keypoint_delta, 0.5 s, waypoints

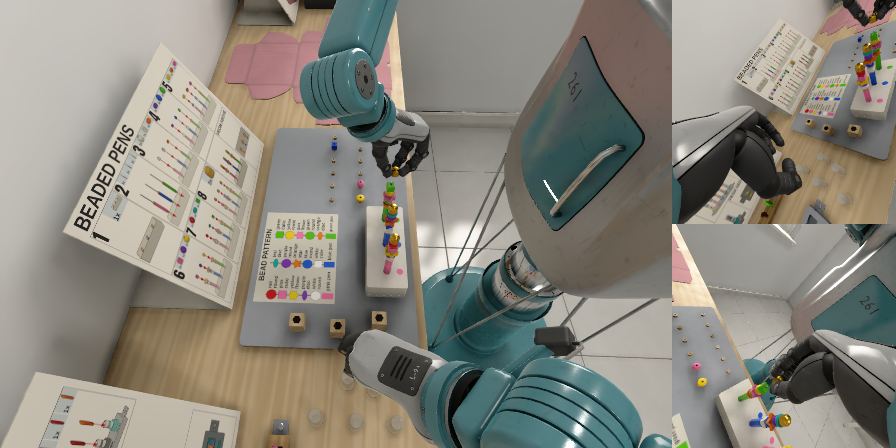R 91 459 411, 0 100 -1, 92 1 39, 7, tips 15 35 125, 24 56 126, 6 59 125. L 48 448 85, 0 100 1, 85 0 -53, 13, tips 17 -27 106, 17 -66 107, 6 -44 74. Base. Camera 660, -1 84 55, 100 1 0

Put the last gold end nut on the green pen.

R498522499505501506492501501t500506498i500497499m500496498 L500500500504500498496500503t500500500i500500500m500500499
